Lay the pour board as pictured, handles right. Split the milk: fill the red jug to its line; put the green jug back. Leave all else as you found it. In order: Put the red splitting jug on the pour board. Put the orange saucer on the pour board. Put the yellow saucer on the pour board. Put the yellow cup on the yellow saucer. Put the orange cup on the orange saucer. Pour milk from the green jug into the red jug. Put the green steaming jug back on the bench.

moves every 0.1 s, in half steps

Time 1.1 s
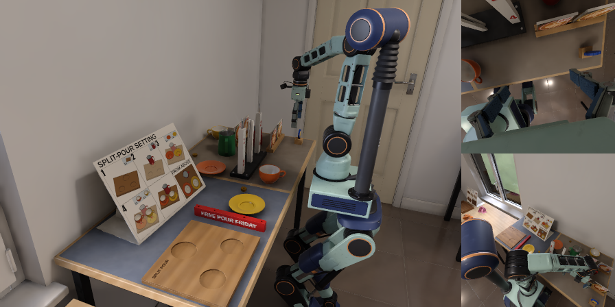C525 R577636636499600500531500595138e612536560

hold
R500496500
R500488500e500488500
R500474500e499472501
R500464500e497460500
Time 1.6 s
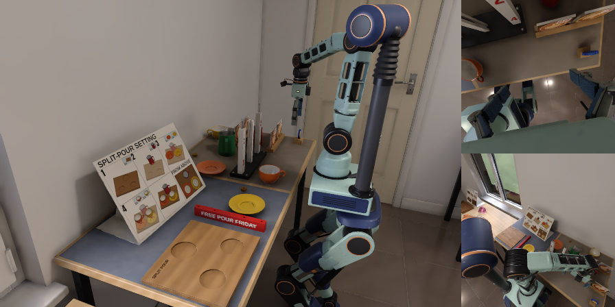C525 R577632636499600500531500595138e612534560

R500454500e501458499
R500448500e504460498
R500452500e504460498
R500460500e500460500
R500460500e500460500
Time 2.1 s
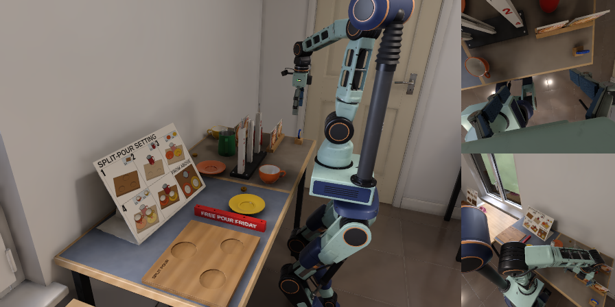C525 R577620636499600500531500595138e613522560

R500460500e500460500
R500462500e499460501
R500462500e499458501
R500460500e499458501
R500456500e500458500
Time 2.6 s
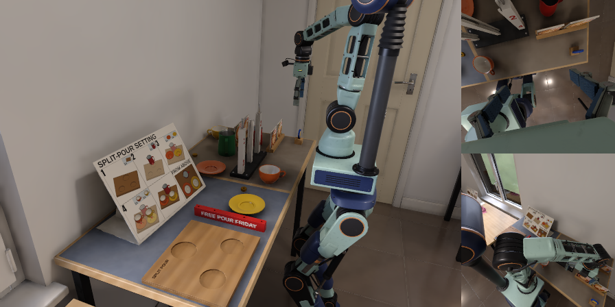C525 R577609636499600500531500595138e613511560

R500456500e500458500
R500460500e500458500
R500458500e500458500
R500460500e500458500
R500466500e496458502
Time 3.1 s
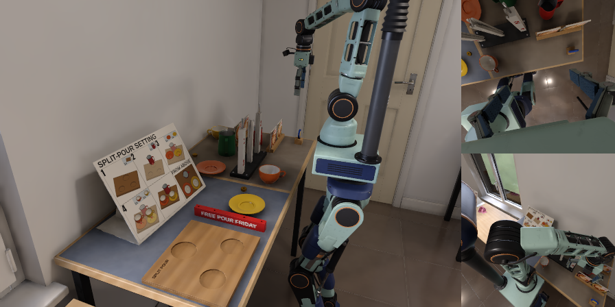C525 R577597636499600500531500595138e613500560

R500478500e492464503
R500490500e494480500
hold
hold
hold
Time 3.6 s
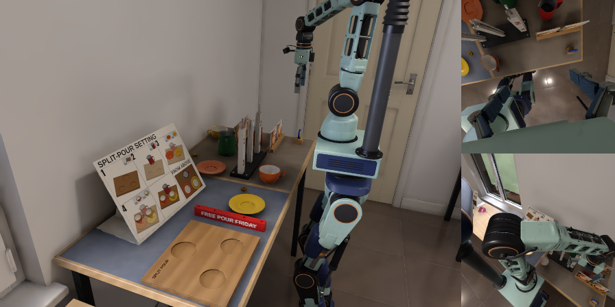C525 R577596636499600500531500595138e612495560

hold
E501500
E516505
E545514
E578525
E601533
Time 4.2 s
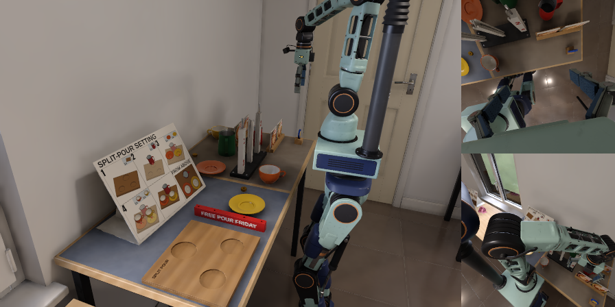C525 R577595636499600500531500595138e612495560

E608535
E594531
E564521
hold
hold
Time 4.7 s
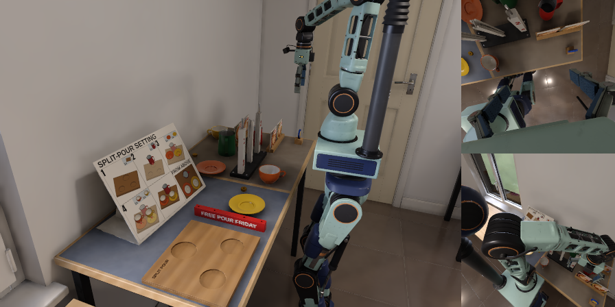C525 R577595636499600500531500595138e612495560

hold
hold
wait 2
R493510516500496500468
R485524532500490500500
R473540552500482500500
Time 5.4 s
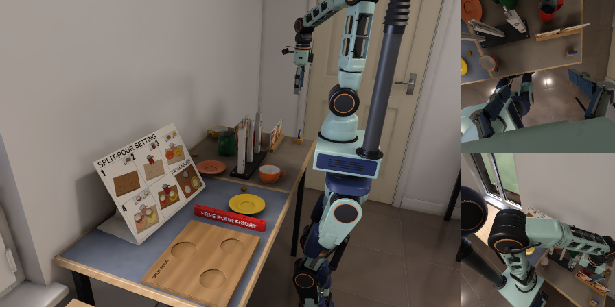C525 R576598639499600500528500596130e605495563

R466550566500476500500
R459560578502474500500
R453566581502472500500
R448568576502470500500
R440570570502470501500
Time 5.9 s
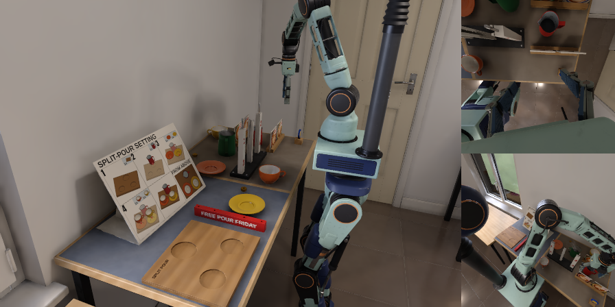C525 R565615658500600499503501600106e570505580

R431570564502470501500
R425568559502470501500
R420568552504470501500
R418566544504472501500
R420560535502474501500
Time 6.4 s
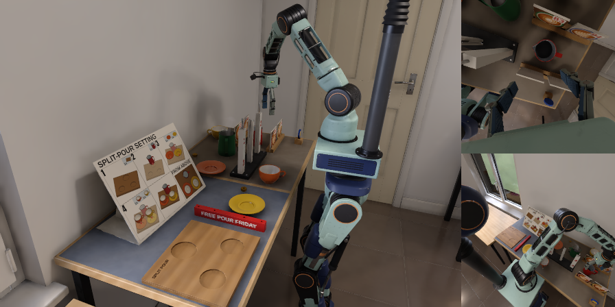C525 R545634673501600499476501597106e555520597

R427554530502476501500
R441540522502482501500
R462524513502488501500
R483510506
R492502502
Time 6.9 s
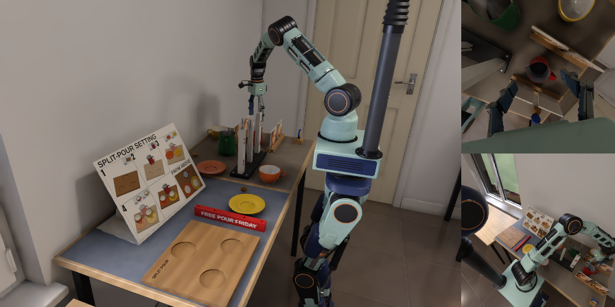C525 R532644678501600500462501592106e550530603

R498500500
Re495502497
R500500500
hold
R500502500
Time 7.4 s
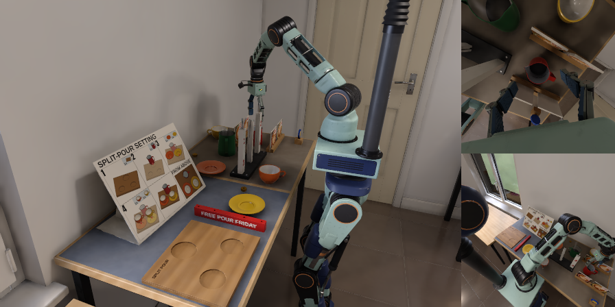C525 R531644678500600500462500593106e549530603

R504520501
R506540501
R506556501500498500500
R504566499
R502570500
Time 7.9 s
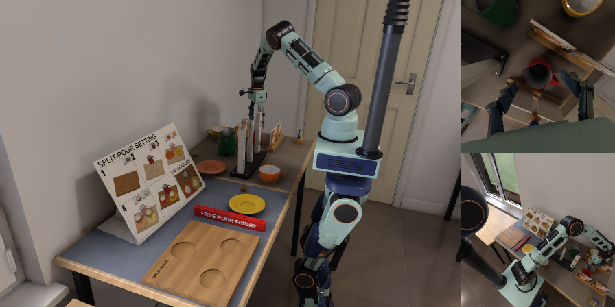C525 R533655678500600500461500592106e548535607

R500568500
R499556502
R498542500e488526511
R500522500
hold
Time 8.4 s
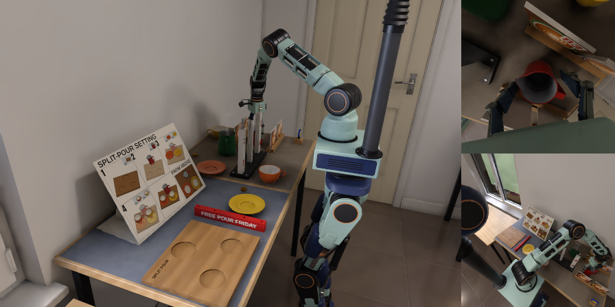C525 R533668678500600500462500592106e545542611

hold
R500500500500500500460
R500500500500500500460
R500500500500500500460
R500500500500500500462
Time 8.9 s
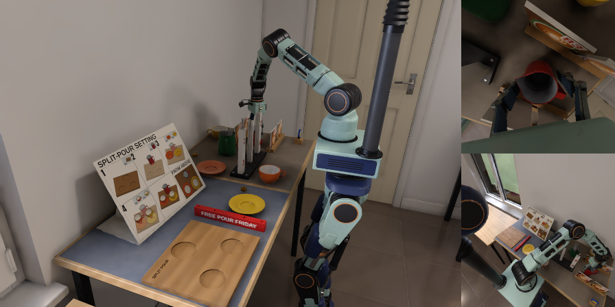C525 R533668678500600500462500592086e545542611

hold
hold
hold
hold
hold
hold
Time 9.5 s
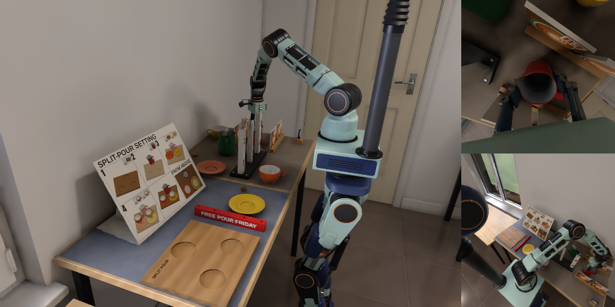C525 R533668678500600500462500592072e545542611

R500478500
R498454499
R495422495
R491402490
R489384486e514444456
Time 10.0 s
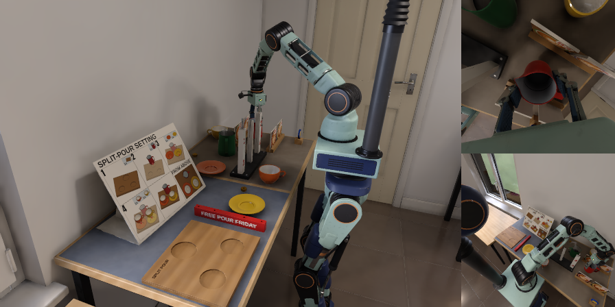C525 R532654677500600501461500592072e548533605

R486380483e514448454
R480380478e516450453
R473382473500502500500e518452453
R463394457e515458449
R453404441e511462444
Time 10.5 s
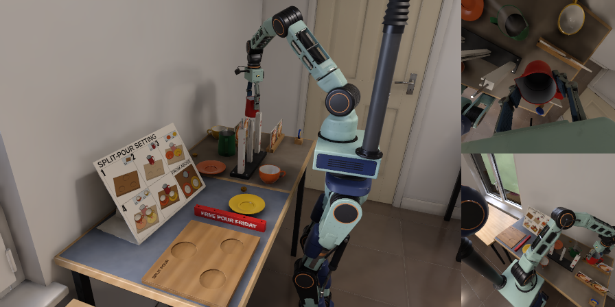C525 R525622670500600501462499592072e552519591

R441424425e505468441
R431444416
R427464408
R427474406
R424480403498502500500
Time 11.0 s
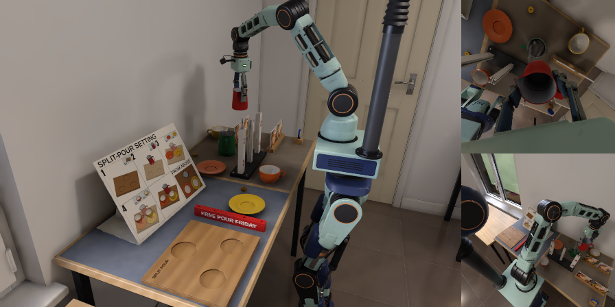C525 R507608647500600501462499592072e553512576

R424480403
R428482402e493496452
R431482401e493496452
R436480396e497496453
R440480395e500496457
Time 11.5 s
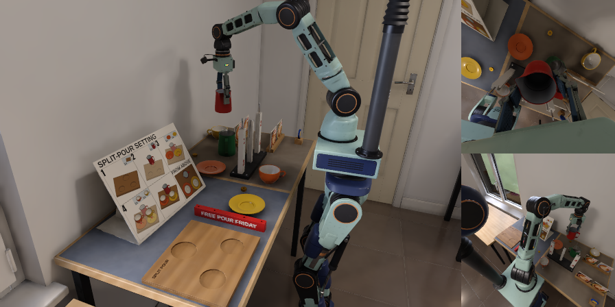C525 R490604623501600500463500593072e552511563

R443480390e502496456
R447480389e500498457
R451480386e502500458
R453480388e501502459
R456480385500502502500e499504459
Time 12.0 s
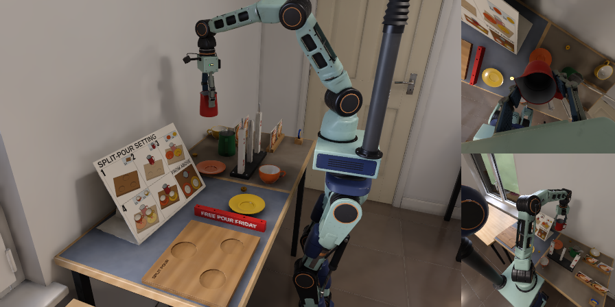C525 R475598593501600500463500593072e552511551

R457482387e497508462
R461490386e491512461
R464498383
R470512382
R476524382
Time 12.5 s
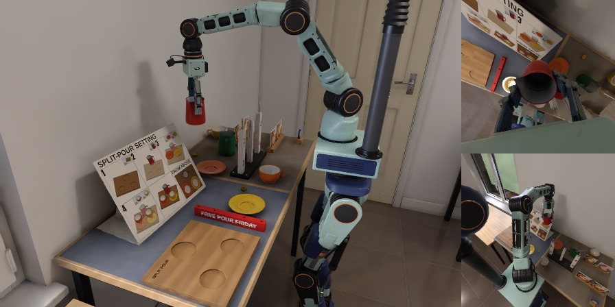C525 R465596561500600501463499593072e550514540

R485538384
R489546385
R496556388e494520450
R498558394e496524448
R500562397
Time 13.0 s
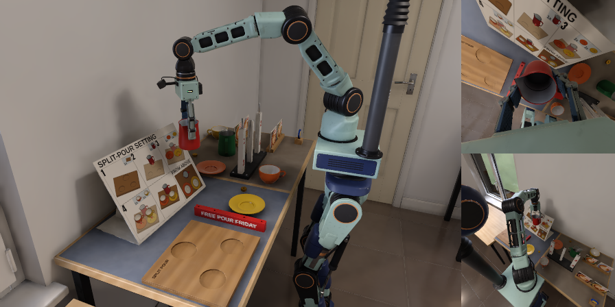C525 R462610528501600501464499593072e548519527

R501564393
R501562393499500502500
R499560393
R500562395
R502562395
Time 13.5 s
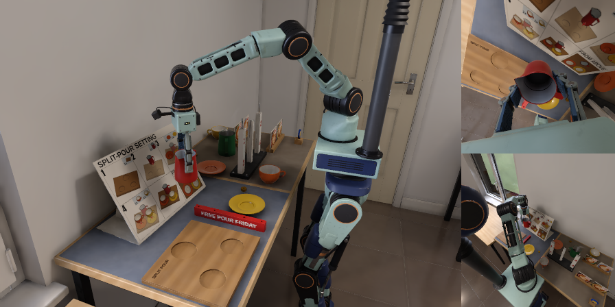C525 R462627499500600501464500593072e545530514

R501562391e490558447
R499562393e490566447
R501564393
R500562397
R501554407
